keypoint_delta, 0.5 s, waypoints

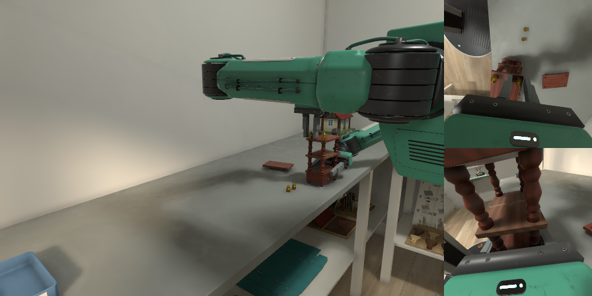R 354 327 986, -73 26 -64, -66 0 75, 72. L 303 192 973, 0 100 0, -66 0 75, 26. Base. Camera 371, -1 23 97, 100 3 0

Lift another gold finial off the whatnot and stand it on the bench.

R501504500492500507506500491 L500488501517501480482501519 B500500500
